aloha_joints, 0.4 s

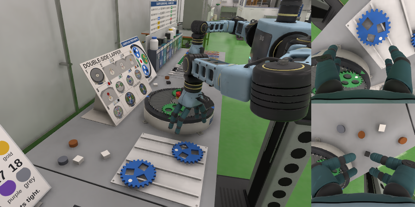R joints 72 88 -71 134 -89 91 2, 342 -310 153, 0 1 -100, -72 -69 0, 26, tips 19 -21 109, 19 21 109, -19 21 109, -19 -21 109. L joints 90 65 -100 132 -97 82 112, 355 205 101, 1 -1 -100, 71 70 0, 112, tips 18 66 131, 19 -66 131, -19 -66 131, -19 65 131. Torso joints 684. Base. Camera 376 834 503, 14 -87 -47, -98 -17 3
[1.577, 1.143, -1.745, 2.310, -1.690, 1.435, 1.951, 1.00, 0.018, 0.066, 0.131, 0.019, -0.066, 0.131, -0.019, -0.066, 0.131, -0.019, 0.065, 0.131, 1.262, 1.537, -1.234, 2.339, -1.556, 1.593, 0.040, 0.23, 0.019, -0.021, 0.109, 0.019, 0.021, 0.109, -0.019, 0.021, 0.109, -0.019, -0.021, 0.109, 0.684, 0.000, 0.000, 0.000]

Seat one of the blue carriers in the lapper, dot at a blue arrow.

[1.495, 1.318, -1.757, 2.319, -1.770, 1.388, 2.480, 1.00, 0.018, 0.066, 0.131, 0.019, -0.065, 0.132, -0.019, -0.066, 0.131, -0.019, 0.065, 0.131, 1.262, 1.536, -1.234, 2.339, -1.557, 1.594, 0.041, 0.23, 0.019, -0.021, 0.109, 0.019, 0.021, 0.109, -0.019, 0.020, 0.109, -0.019, -0.021, 0.109, 0.684, 0.000, 0.000, 0.000]
